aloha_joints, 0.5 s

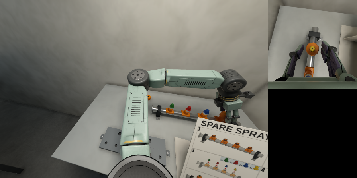R joints -12 101 81 105 81 65 -9, 592 -442 117, 3 -50 -87, -100 -6 0, 56. Torso joints 615. Base. Camera 240 13 533, 75 11 -65, 15 -99 0
[-0.213, 1.769, 1.421, 1.835, 1.417, 1.142, -0.153, 0.47, 0.615, 0.000, 0.000, 0.000]

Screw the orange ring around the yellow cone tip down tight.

[-0.002, 1.885, 1.499, 1.586, 1.279, 1.434, -0.097, 0.47, 0.615, 0.000, 0.000, 0.000]
